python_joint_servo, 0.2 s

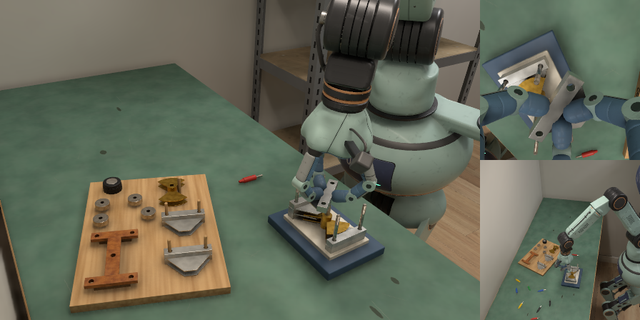R joints -21 17 104 -8 50 91, 431 155 119, 2 -4 -100, 42 -91 5, 12, tips 0 -19 133, 8 7 131, -9 7 131. Torso joints 223. Base. Camera 890 457 497, -59 -62 -52, -74 67 3
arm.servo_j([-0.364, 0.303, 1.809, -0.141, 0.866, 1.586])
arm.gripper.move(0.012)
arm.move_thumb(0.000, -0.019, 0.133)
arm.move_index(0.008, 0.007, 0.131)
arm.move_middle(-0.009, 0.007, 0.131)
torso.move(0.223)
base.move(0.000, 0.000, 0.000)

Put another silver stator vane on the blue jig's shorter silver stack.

arm.servo_j([-0.415, 0.276, 1.866, -0.138, 0.861, 2.072])
arm.gripper.move(0.000)
arm.move_thumb(0.000, -0.015, 0.131)
arm.move_index(0.007, 0.004, 0.130)
arm.move_middle(-0.007, 0.004, 0.129)
